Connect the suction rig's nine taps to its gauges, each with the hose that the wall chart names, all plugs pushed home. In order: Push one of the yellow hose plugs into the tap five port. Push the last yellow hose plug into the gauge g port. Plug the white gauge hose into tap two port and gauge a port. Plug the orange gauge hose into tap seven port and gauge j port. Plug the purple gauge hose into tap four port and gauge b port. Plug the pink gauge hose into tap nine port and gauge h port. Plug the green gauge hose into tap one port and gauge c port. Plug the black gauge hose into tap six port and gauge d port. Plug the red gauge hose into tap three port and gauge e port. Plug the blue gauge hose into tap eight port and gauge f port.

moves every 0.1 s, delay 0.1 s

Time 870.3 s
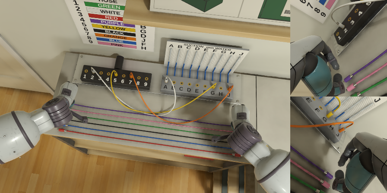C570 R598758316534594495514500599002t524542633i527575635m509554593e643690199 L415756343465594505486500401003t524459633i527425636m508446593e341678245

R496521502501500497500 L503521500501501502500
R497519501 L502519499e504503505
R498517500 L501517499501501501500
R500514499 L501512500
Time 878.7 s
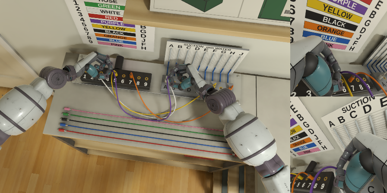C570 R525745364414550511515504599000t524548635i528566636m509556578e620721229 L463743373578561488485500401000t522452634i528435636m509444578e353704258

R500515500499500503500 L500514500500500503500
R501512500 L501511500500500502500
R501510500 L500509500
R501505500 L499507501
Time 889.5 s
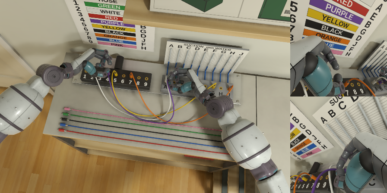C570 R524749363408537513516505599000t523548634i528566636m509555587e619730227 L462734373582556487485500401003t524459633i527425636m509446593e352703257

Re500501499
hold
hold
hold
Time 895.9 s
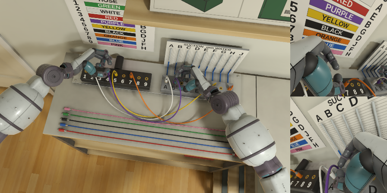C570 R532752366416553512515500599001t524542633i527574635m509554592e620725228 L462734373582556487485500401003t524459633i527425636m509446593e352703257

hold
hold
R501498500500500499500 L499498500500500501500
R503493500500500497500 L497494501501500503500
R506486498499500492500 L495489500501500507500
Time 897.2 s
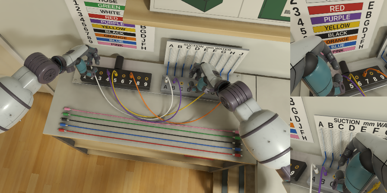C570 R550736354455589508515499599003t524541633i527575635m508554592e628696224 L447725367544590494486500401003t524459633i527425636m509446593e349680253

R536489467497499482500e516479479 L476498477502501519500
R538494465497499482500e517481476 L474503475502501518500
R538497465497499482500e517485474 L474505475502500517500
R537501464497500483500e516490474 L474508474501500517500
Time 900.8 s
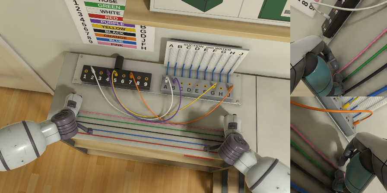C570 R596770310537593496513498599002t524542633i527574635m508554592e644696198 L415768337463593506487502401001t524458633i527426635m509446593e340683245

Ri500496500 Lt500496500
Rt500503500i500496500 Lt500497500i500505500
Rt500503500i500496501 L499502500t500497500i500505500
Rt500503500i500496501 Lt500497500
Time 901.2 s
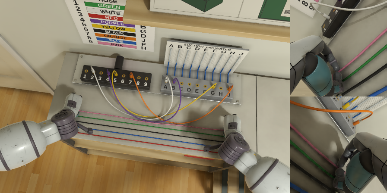C570 R596770310537593497513498599000t524547633i527570635m508554592e644696198 L415768337464593507487502401000t524454633i527431635m509446593e340683245

Rt500503500i500496501 Lt500501500i500501500
Rt500499500i501495500 Lt502491495i502509495m500500498
Lt503483490i504516490m500501496
Ri501495499 Lt503478488i504520487
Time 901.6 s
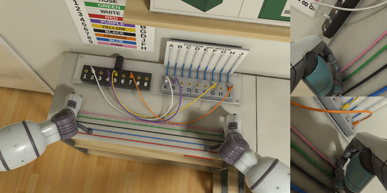C570 R596770310537593497513498599000t524547634i528567636m508554592e644696198 L415768337464593506487502401000t523454633i527432635m509446591e340683245

Ri501495499 Lm500500496
Ri500499500 Lt505478487m500500496
Rt501510495i501492495m500500498 Lt504481489i503517489m500500496
Rt502518490i503485490m500499496 Li503518489m500500496
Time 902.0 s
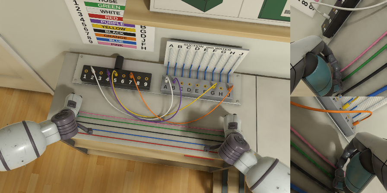C570 R596770310537593497513498599000t525546634i528565635m508554592e644696198 L415769337463593506487502401000t523452633i528434634m509446586e340683245

Rt503523487i504481487 Lt504480488i503519488m500500496
Rm500500496 Lm500500496
Rm500500496 Lt504479487m500500497
Ri504480487m500500496 Lm500499497
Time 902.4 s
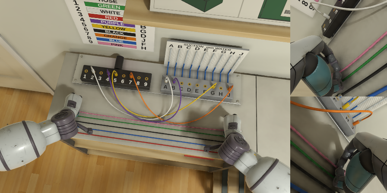C570 R596770310537593497513498599000t525548633i528565635m509554587e644696198 L415769337463593506487502401000t523452633i529434635m509446581e340683245

Rm500500496
Rm500500496 Lm500498498
Rm500500496
Rm500500496
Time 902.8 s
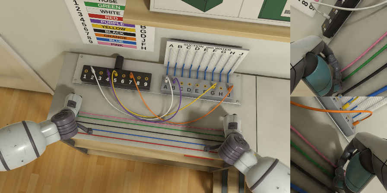C570 R596770310537593497513498599000t525548633i528566635m509554582e644696198 L415769337464593506487502401000t523452633i529434635m509444579e340683245

R501502499m500501497 L500501500
R500498500 L500498500
R500493500m500502499 L501494500
R499489500t502519488i504482488 L501489500t504481489i503518489
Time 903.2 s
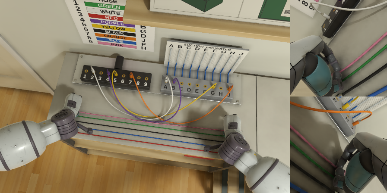C570 R596769310537593496513499599000t525548634i528565636m509555579e644695198 L415768337463593506487501401000t523452633i529434635m509444578e340683244

R499487500t502516491i503485491m500501498 L501487500t503485492i502514492m500499499e502491500
R499485500t501512493i502489493 L501485500t502488494i501511494m500499498e502491500
R499486500t501511494i502490494 L502486500t502489494i501509494m500500499
R499492500 L501493500
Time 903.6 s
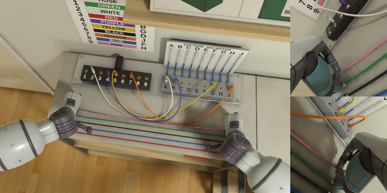C570 R595763310537593497513498599000t525548634i528565636m509556577e644693197 L416761337463593506487502401000t523452634i528435635m509443577e340680244

Rm500500501 Lm500501501
hold
hold
R500487501501500505500 L502487501499500496500
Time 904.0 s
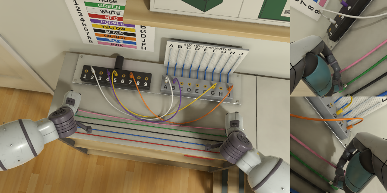C570 R595763310537593496513499599000t525548634i528566636m509556578e644693197 L416761337463593506487501401000t523452634i528435635m509444578e340680244

R500475503501500510500 L506475503499500490500
R500467507501500513500t501512493i502488493e505489488 L513466505499500487500t503488494i502511494m500500501
R499465511502500515500t501511494i502489494 L521465508498500486500
R498466516502501515500t501513493i501487492 L529466512498501486500t503489494i502510494
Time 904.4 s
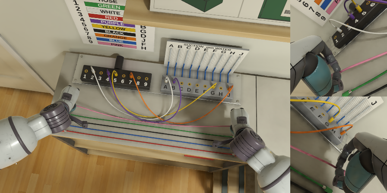C570 R594750313520598499513498599000t526548634i532565636m509556578e646690193 L422748339480598504487501401000t523452634i528435636m509444578e338678241

R496470518501500515500t500515491i498486491m500500501 L534470514498501486500e510488509
R495471520502500514500 L537472515498500486500
R495473520502500513500t502512494i502488493m501500500e497494506 L538473515498500487500t503486493i503512493
R494476521502500513500i502489493m500500499e496494508 L540475515498500487500t503487493m500500499
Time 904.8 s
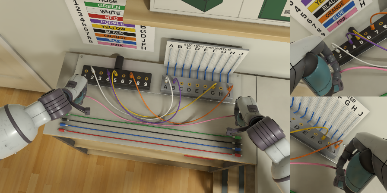C570 R591737322500600501514499599000t525548634i530565636m509556579e645688194 L439736345500600500486500401000t523452634i528435636m509444579e344673247

R495478521502500513500t501511494e496496508 L541478515499500487500t503488494i502510494
R495482521502500513500t500513493i496489493 L542482516499500487500t503486493i503512493
R494484522502500513500t500515491i495488492m500500501 L543484516499500488500t503484491i503514491
R494487523502501513500t501517490i497485490 L543486516499500487500t504482490i504516490m500500501
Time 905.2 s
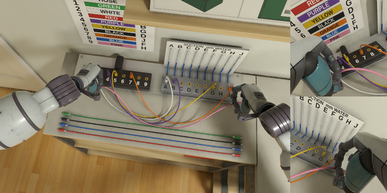C570 R588728331480598503514499599000t523549634i529565636m509556578e643687199 L458727351518598497486500401000t523452634i528435636m509444578e353671255

R494487523502501513500t504519489i503482487 L544487517499500486500t504480488i504518488e521501518
R493489523502500514500t505517490i504483488 L544490517499500486500t504478487i504519487
R494493523502500515500t504515492i503485490m500500499e495507510 L544492517499500486500t505477486i505520486
R494496523503500516500t505517490i504483488e495507510 L544496517499500484500
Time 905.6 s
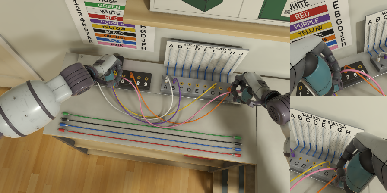C570 R584723342460592506515500599000t522549634i528565636m509556579e641690205 L479722357537593494485500401000t523451634i528435636m509444579e363673263

R494500522503500516500t505519489i504481487 L543500516498500483500
R495504520502500517500t505521487i504480485 L539505515498500483500
R495508518502501518500t506522486i505479484m500500501 L535508513499500482500e513522512
R497512515503501519500 L528512511499500482500e509524509
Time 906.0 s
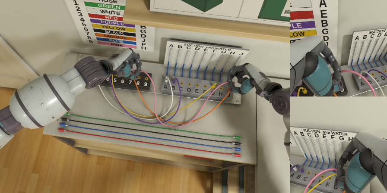C570 R581724351439579509515501599000t522549634i528565636m509556578e638696209 L498722363559580491485500401000t523451634i528435636m509444579e371680270

R498515511503500518500 L522515508498500482500e505527506
R498518508503500518500 L515518506498499481500
R498520505502501518500 L509521504498499482500
R499521503501501513500 L504522503499500487500
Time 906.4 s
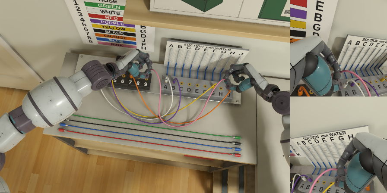C570 R579730355421560512515501599000t522549634i528565636m509556579e637708210 L506728366577562488485500401000t523451634i528435636m509444579e372693272

R500520502501500508500 L501520501500500492500
R500512500501500504500t505521487i504480485 L500513500t504479487i504519487
Rt505517490i504484488m500500499 Lt504482490i504516490m500499499
Rt504513493i503487491m500500498 L500499499500500499500t503486492i503512492m500499498
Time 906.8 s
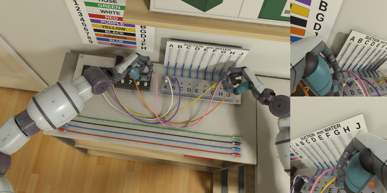C570 R579735356416553513515500599000t522549634i528565636m509556579e636714209 L507734367581557487484500401000t523451634i528435636m509444579e372700271

Rt504511494i502489493 Lt503488494i502510494
R500501500t504511494m500500499
Rm500500501 Lm500501501
L500501500t503488493
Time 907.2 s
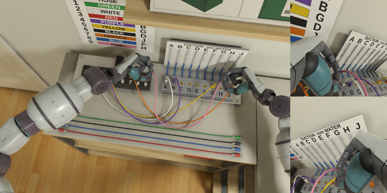C570 R579736356416553513515501599000t522549634i528565637m509556577e636714209 L507733366582556487484500401000t523452634i528435636m509443577e372700271

hold
L500501500
hold
hold
hold
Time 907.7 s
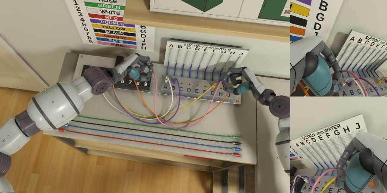C570 R579736356416553513515501599000t522549634i528565637m509556578e636714209 L507734367582556487484500401000t523452634i528435636m509444578e372700271

L500506500500500502500
L500512500500500503500
L501514500500500504500e504495503
L501514500500500504500
L500513500501500504500t503487493i502512493
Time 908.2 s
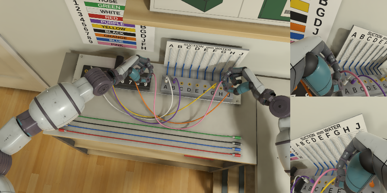C570 R579736356416553513515501599000t522549634i528565637m509556578e637714209 L507739367579560487484500401000t523452634i528435636m509444578e373699272

L500513500501499504500t503488493i502511493
L500513499500499504500
L500513499500500504500t501487493
L500509500i499512493
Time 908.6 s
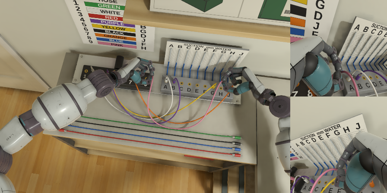C570 R579735355416553513515500599000t522549634i528565637m509556578e637714209 L507745366576564488485500401000t523451634i530435636m509444578e374699273

L500503500500500501500
hold
Li495510493
hold
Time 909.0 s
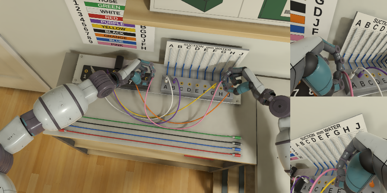C570 R579735355416553513515501599000t522549634i528565637m509556578e637714209 L507746366575566488485500401000t525451634i536437636m509444578e374699273

hold
hold
hold
L501500500
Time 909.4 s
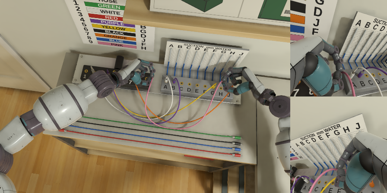C570 R579736356416553513515501599000t522549634i528565637m509556578e637714209 L507746366575566488485500401000t524451634i534436636m509444578e374699273

hold
L500501501
L499504501
L499506501
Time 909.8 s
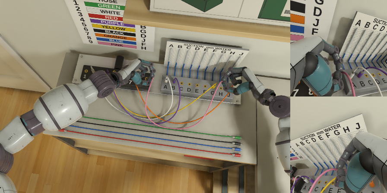C570 R579736355416553513515501599000t522549634i528565637m509556578e637714209 L507747367575566488485500401000t524451634i534436636m509444578e375700273

L499506501
L499504501
L499504501
L498503501
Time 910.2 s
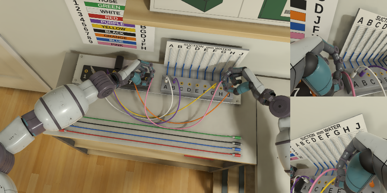C570 R579736356416553513515501599000t522549634i528565637m509556578e637714209 L506749367575566488485500401000t524451634i534436636m509444578e375701273

L498503501
L498502501
L497501502500500498500
L495499503500500497500
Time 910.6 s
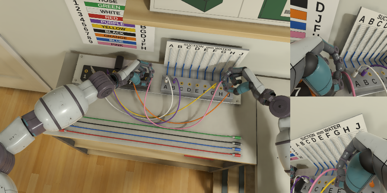C570 R579735355416553513515500599000t522549634i528565637m509556578e637714209 L506750367575566488485500401000t524451634i534436636m509444578e375702273

L494499504500500496500e497505498
L494499504500500496500
L494500504499500496500
L494501503499500496500
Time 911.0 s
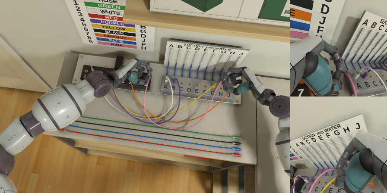C570 R579735355416553513515500599000t522549634i528565637m509556578e637714209 L503750369578561488485500401000t524451634i534436636m509444578e373705272

L495501504500500496500
L495501504500500496500
L496500502
L498500501
